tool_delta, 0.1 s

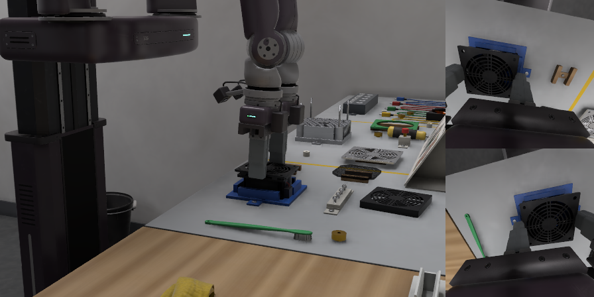R 63 285 1019, -6 100 -3, 41 5 91, 0. L 109 290 1124, -3 100 -1, 42 2 91, 0. Base. Camera 1163, 0 23 97, 100 0 0

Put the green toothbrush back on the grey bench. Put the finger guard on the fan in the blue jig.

R499503501497498500501 L497495500499498500500 B500500500
